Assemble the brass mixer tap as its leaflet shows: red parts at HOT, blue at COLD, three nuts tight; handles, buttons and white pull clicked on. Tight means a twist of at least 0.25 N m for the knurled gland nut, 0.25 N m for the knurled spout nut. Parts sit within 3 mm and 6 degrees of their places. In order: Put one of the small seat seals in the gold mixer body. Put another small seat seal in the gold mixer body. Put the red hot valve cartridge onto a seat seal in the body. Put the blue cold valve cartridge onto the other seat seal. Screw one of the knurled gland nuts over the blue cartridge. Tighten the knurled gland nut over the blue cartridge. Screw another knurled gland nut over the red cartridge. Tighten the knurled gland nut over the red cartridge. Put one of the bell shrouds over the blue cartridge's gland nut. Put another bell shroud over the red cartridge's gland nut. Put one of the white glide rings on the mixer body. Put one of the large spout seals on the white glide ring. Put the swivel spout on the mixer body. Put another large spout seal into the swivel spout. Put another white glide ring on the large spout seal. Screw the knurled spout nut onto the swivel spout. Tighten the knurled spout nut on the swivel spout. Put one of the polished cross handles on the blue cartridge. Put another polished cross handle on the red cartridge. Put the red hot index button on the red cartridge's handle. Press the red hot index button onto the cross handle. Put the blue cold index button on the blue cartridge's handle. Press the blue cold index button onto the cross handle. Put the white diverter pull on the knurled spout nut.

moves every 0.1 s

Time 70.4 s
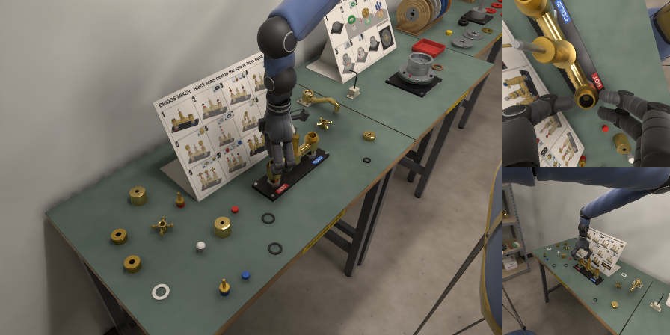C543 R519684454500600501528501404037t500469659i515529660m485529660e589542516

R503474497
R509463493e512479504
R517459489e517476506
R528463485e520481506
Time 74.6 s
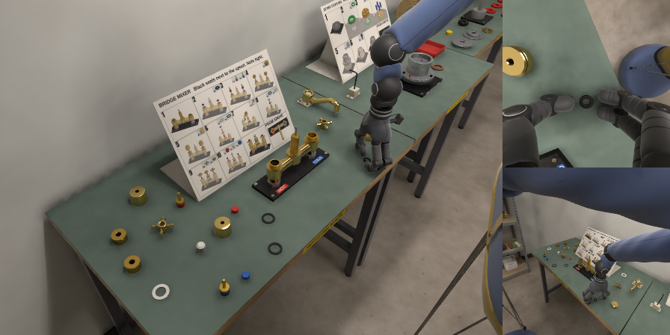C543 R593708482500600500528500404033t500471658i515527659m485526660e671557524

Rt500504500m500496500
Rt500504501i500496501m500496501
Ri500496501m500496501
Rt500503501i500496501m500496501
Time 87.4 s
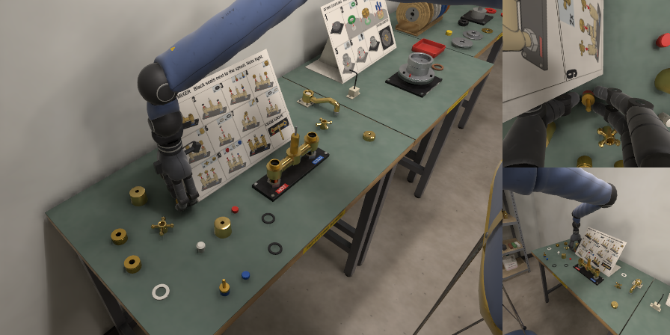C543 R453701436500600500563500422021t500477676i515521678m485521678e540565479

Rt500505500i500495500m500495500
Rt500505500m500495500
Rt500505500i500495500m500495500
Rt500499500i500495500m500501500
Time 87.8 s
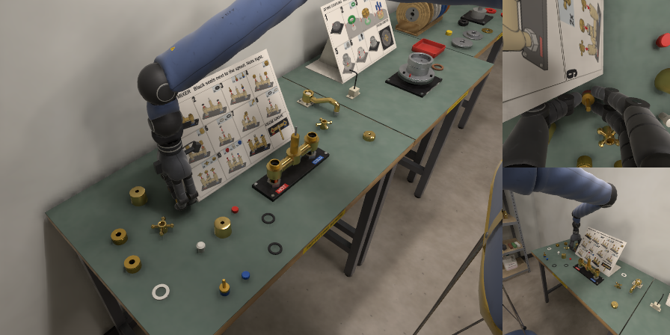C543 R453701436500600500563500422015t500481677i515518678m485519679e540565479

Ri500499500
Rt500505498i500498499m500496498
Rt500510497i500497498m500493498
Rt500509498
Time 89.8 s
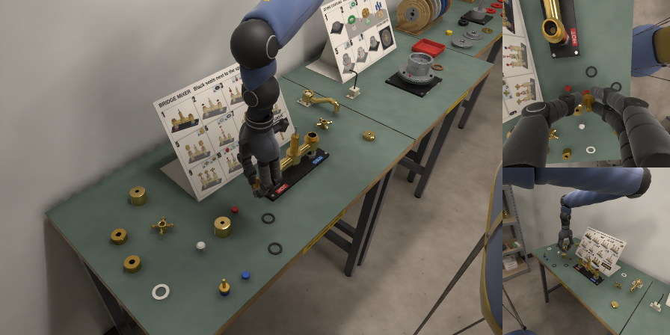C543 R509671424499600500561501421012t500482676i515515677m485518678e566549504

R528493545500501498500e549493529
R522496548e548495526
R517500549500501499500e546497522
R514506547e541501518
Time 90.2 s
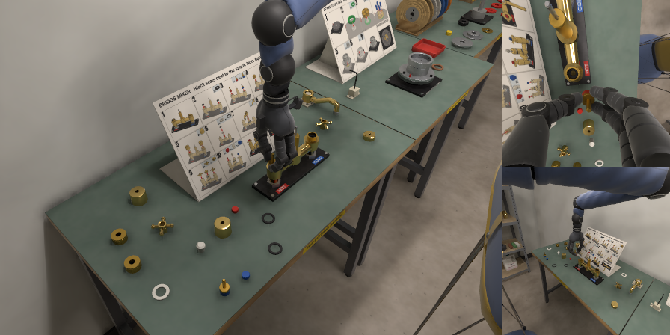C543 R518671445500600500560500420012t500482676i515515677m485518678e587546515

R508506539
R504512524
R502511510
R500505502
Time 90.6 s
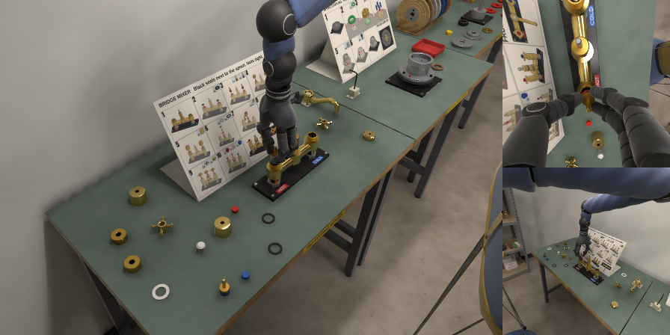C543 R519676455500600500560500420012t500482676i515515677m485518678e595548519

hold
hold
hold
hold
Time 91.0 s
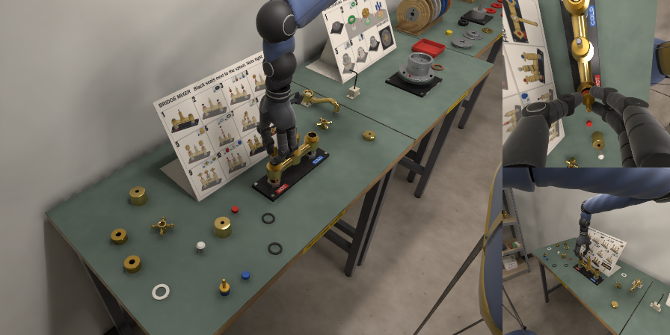C543 R519676455500600500560500420012t500482676i515515677m485518678e596548519

R501500499
R501501498
R500502498
R500504498
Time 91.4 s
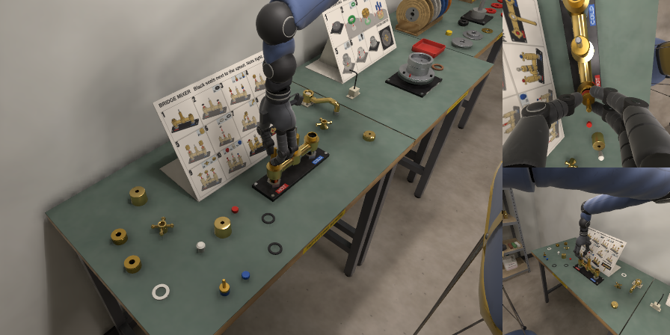C543 R519677455500600500560500420012t500482676i515515677m485518678e595548519

R501506499
R501506499
R500503499
hold
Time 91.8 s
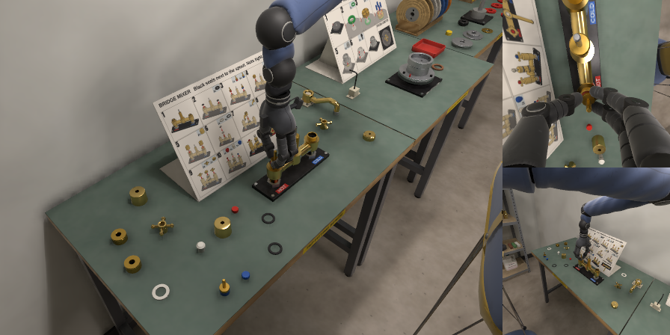C543 R519679455500600500560500420012t500482676i515515677m485518678e595550518

hold
Rt500507497i500497499m500492497
Rt500502499i500499499m500497499
Rt500499500i500501500m500501500
Rt500498500i500502500m500502500
Rt500497500i500503500m500503500
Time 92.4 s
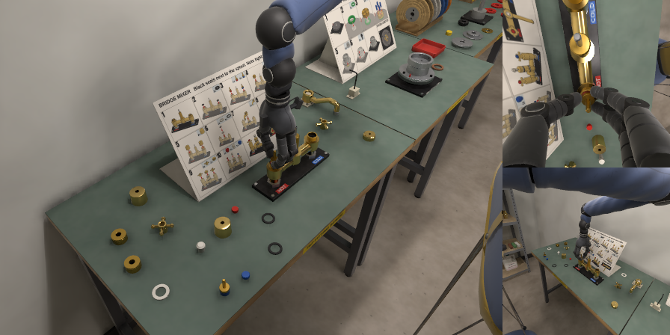C543 R519679455500600500560500420015t500480677i515516677m485520679e595550518

Rt500496500i500505500m500504500
Rt500489500i500513501m500511500
Rm500508500
Rt500493500
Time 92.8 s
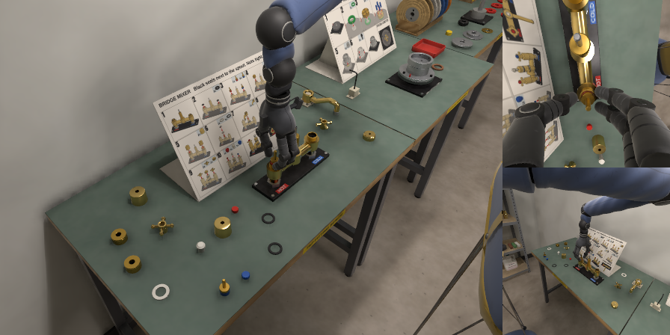C543 R519679455500600500560500420029t500473677i515524678m485527679e595550518

Ri500503500
R500497498
R501487498
R501476498
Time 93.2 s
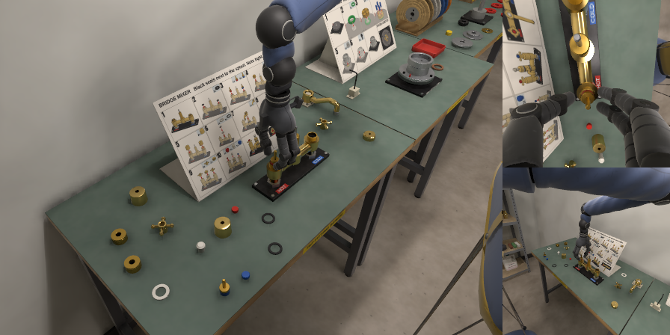C543 R519677455500600500560500420038t500469677i515529678m485530679e595549519

R499468495
R498466489
R492470478
R488477465500501500500e468472486
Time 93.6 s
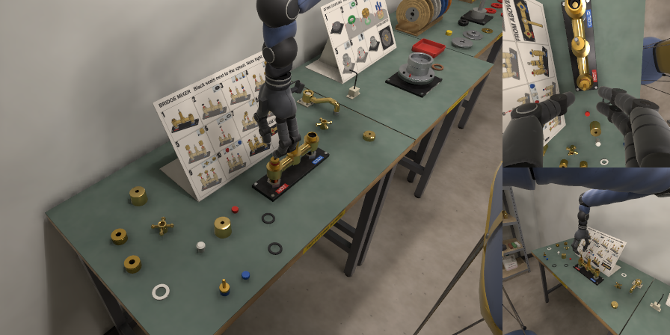C543 R517664450499600500560500420038t500469677i515529678m485530679e594543518

R483486456e458473481
R481493450500501499500e455491478
R483501448500502499500e456503478
R482503449500502500500e456506475
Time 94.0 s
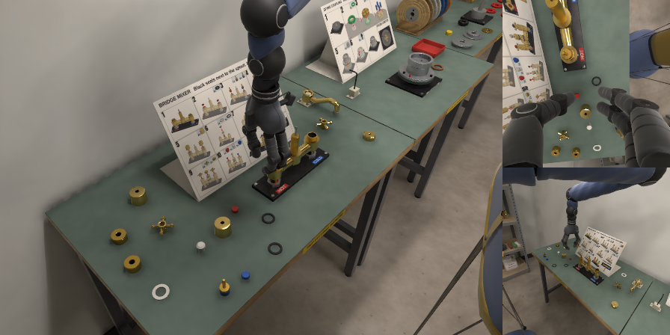C543 R510661430500600501558501418038t500469677i515529678m485530679e573536508

R483508449e457512473
R483511449499501500500e460515473
R481510449499502500500e460513470
R482513449500502500500e461516469
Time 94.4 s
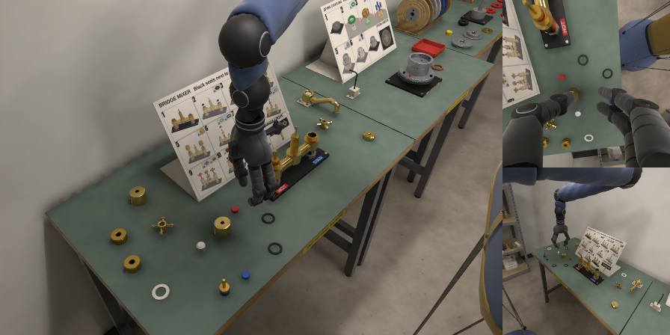C543 R502666408500600500556500417038t500469677i515529678m485530679e553541494

R483516450500502501500e463519467
R483516451500502501500e465517465
R484518452
R484520453500501501500
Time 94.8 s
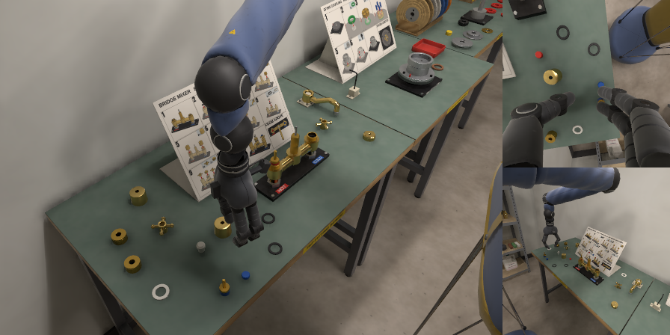C543 R494674387500600501554500416038t500469677i515529678m485530679e537548477

R485524456
R486526460500501500500
R491525472e485520476
R495521484e493515487
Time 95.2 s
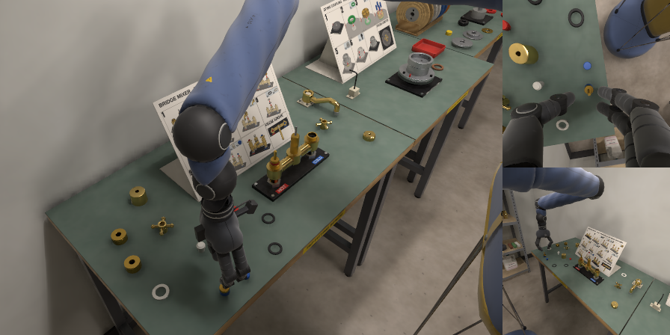C543 R488685371501600501552500415038t500469677i515529678m485530679e526558462

R499512493
hold
hold
hold
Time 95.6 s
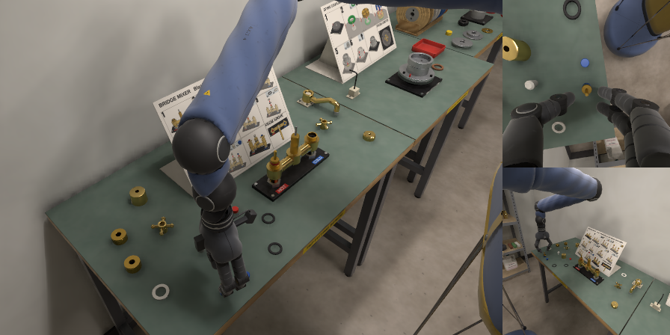C543 R488688369500600500552500415038t500469677i515529678m485530679e526560461

R499507500
R499516500
R501522500
R501522500500500501500
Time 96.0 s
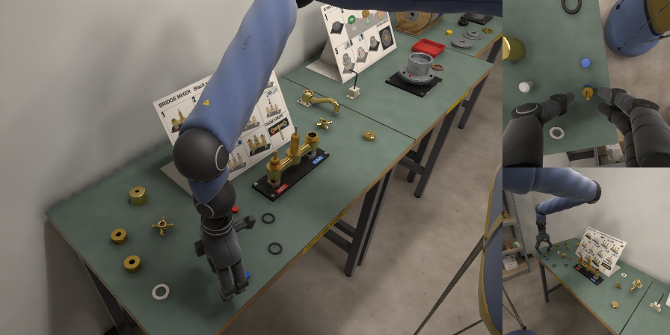C543 R488694369501600500553500415038t500469677i515529678m485530679e526565460

R500519499
R501514499
R501507499
hold
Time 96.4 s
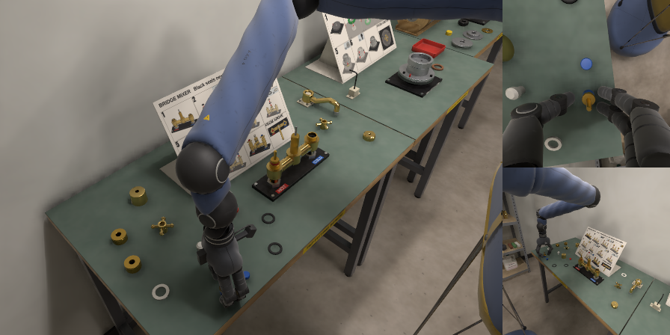C543 R488701370500600500553500415038t500469677i515529678m485530679e526569460

hold
hold
Rt500505500i500495500m500494500
hold
Rt500505500i500495500m500494500
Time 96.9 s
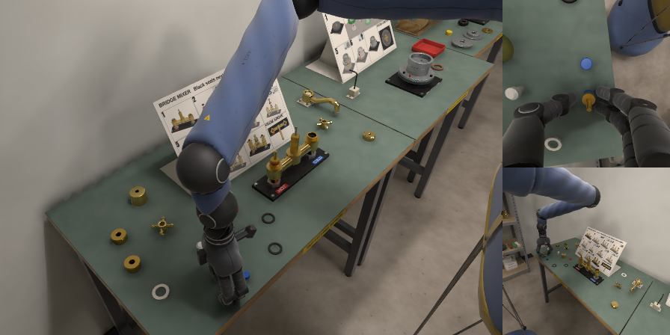C543 R488701370500600500553500415030t500473677i515526678m485525679e526569460

Rt500505500i500495500m500494500
Rt500505500i500495500m500494500
Rt500505500i500495500m500494500
Rt500505500i500495500m500494500
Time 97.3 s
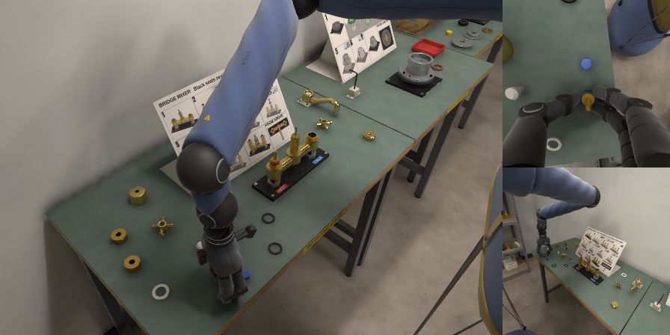C543 R488701370500600500553500415018t500479677i515520678m485519679e526569460

Rt500505500i500495500m500494500
Rt500505500i500495500m500494499
Rt500501500i500499500m500498499
Rt500505498i500497499m500495498
Rt500508496i500495497m500493497
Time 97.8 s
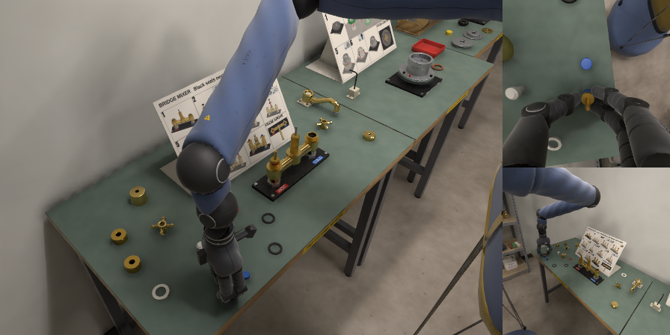C543 R488701370500600500553500415014t500480678i515518679m485516679e526569460

Rt500511496i500493497m500491497
Rt500510496i500493497
R501495498
R501487498i500492498m500491497
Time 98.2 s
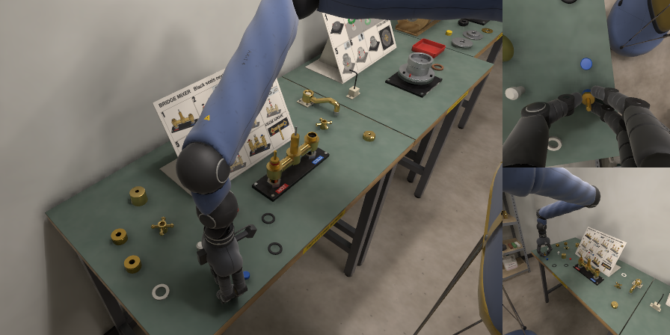C543 R488701370500600500553500415012t500482676i515517678m485516679e526569460

R504479501e501485506
R512471505e504479512
R522468510
R531470516
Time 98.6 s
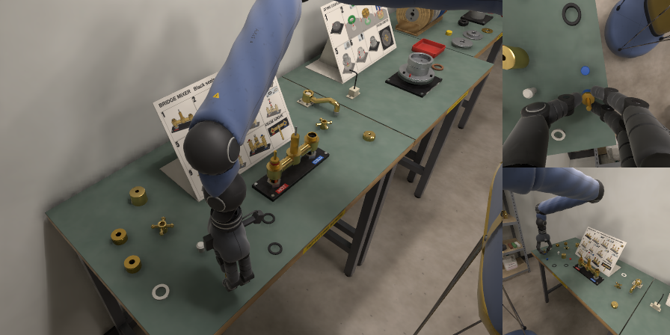C543 R493689372499600500552501415012t500482676i515517678m485516679e529561465

R537474522500501499500
R539479527
R539482529500501499500e529487536
R538484531500501499500e531486535
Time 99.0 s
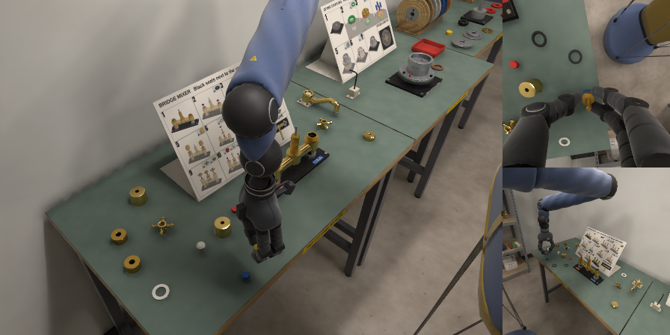C543 R509680384499600500551501414012t500482676i515517678m485516679e539555480

R537486533500501499500e535488536
R536488535500501499500e539489537
R534488537500501499500
R532489539501501499500
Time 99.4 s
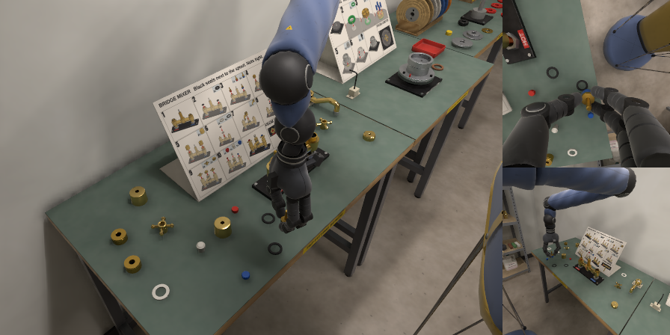C543 R525674400499600500550500413012t500482676i515517678m485516679e556549496

R530491541501502499500
R528491542e552490535
R526492543t500508497i500494497m500492497e555490533
R523492544500501500500t500507498i500495498m500493498e559492531
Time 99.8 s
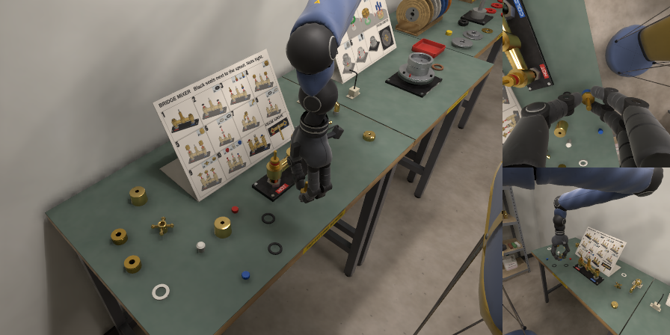C543 R537671420499600500549500413012t500482676i515517678m485516679e578545511

R521493546e562493528
R520495547501501499500e561495524
R516494548501502499500e559493520
R514496548e559496517
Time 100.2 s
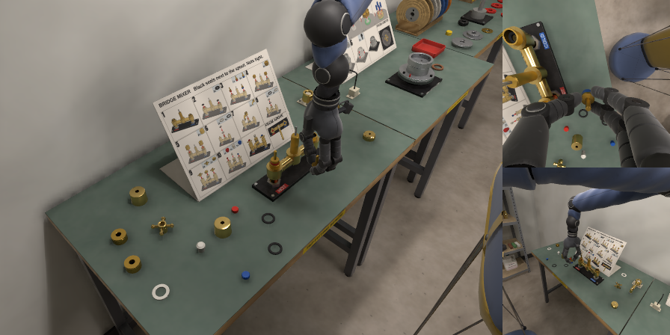C543 R545669441500600500547500412012t500481677i515517678m485516679e604542521

R511497549501501500500e556498513
R510498550e552497510
R507498551501501500500
R504500551t500508497i500494498m500493497
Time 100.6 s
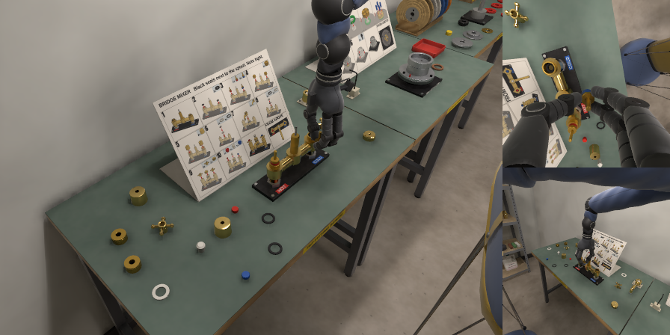C543 R549668464500600500546500411012t500481677i515517678m485516679e626540526

R502506548t500509497m500492497
R499507545t500510496i500493497m500491496
R498510535e515504501
R498513521501501500500e506503500
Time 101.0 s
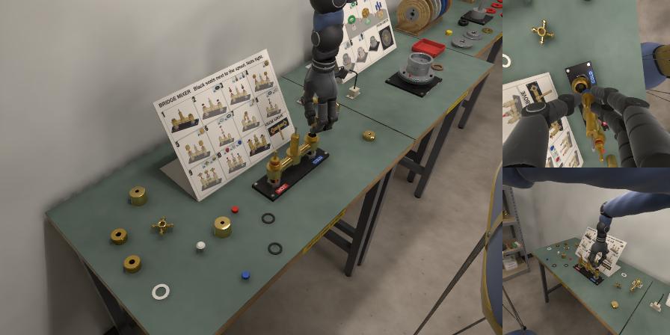C543 R549672483500600499545499411012t500482677i515517678m485515678e637542527

R498511509m500492497
hold
R500498499
hold
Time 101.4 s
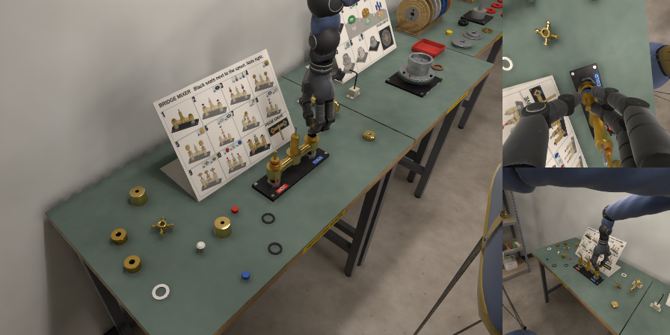C543 R548675486500600500545500411012t500482677i515517678m485515678e637543527

hold
hold
hold
R499498498
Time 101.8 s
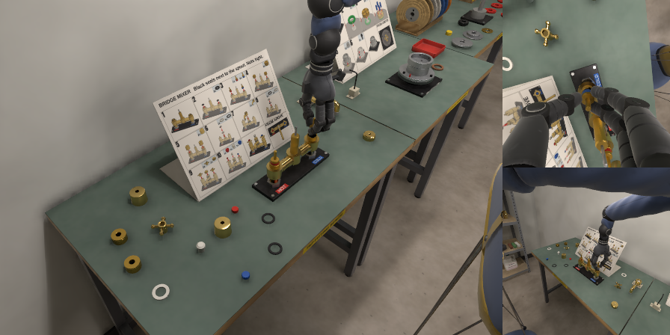C543 R548676486500600500545500411012t500482677i515517678m485515678e637543527

hold
hold
hold
R500500497
R500501496
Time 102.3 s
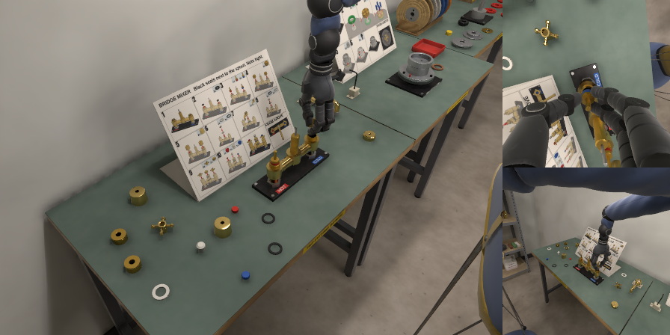C543 R548676486500600500545500411012t500482677i515517678m485515678e636543527

R500503497
R501504498
R501504499
R501504499
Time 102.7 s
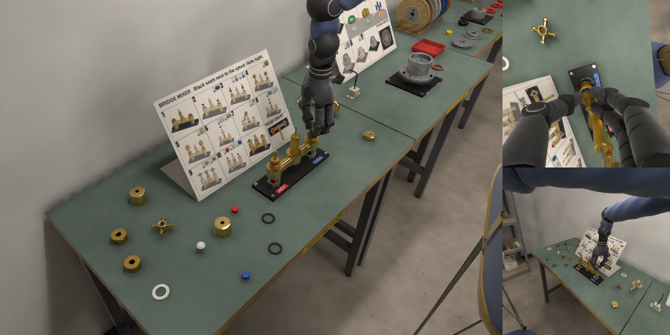C543 R548678485500600500545500411012t500482677i515517678m485515678e636544527

R501503499
R500502498
R500500498
hold
